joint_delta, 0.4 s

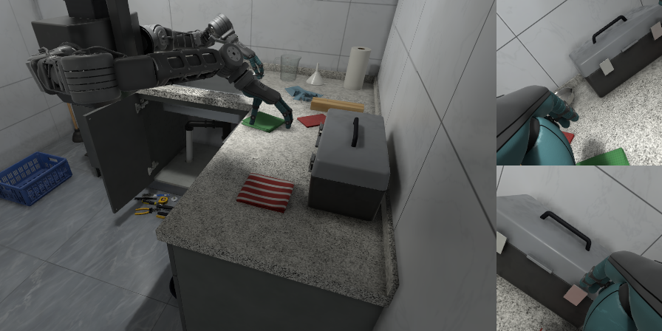R joints 104 31 -100 96 -120 65 -108, 644 -64 223, 14 4 -99, 99 5 15, 96, tips 15 -12 123, 21 106 124, 4 106 125, -13 107 122. L joints 8 75 8 140 62 -78 45, 442 300 231, 14 -4 -99, -99 6 -14, 96, tips 15 12 123, 21 -106 124, 4 -106 125, -13 -107 122. Torso joints 399. Base. Camera 836 -886 632, -25 79 -57, 95 32 3

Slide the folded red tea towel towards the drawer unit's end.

R481554486538445450510500 L716408223478368493546500 B500500500
